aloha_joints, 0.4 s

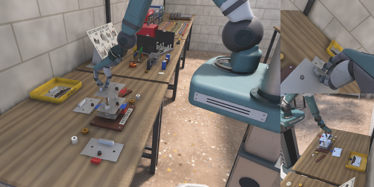R joints -14 34 124 -14 -2, 538 136 160, -2 -2 -100, 96 27 -2, 7, tips 15 36 124, 24 58 125, 6 59 124. Torso joints 763. Base. Camera -23 687 552, 48 -73 -49, -83 -56 2
[-0.248, 0.599, 2.163, -0.243, -0.029, 0.07, 0.015, 0.036, 0.124, 0.024, 0.058, 0.125, 0.006, 0.059, 0.124, 0.763, 0.000, 0.000, 0.000]

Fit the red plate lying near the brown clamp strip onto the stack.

[-0.248, 0.643, 2.146, -0.269, -0.030, 0.00, 0.017, 0.054, 0.117, 0.021, 0.046, 0.121, 0.005, 0.051, 0.120, 0.764, 0.000, 0.000, 0.000]
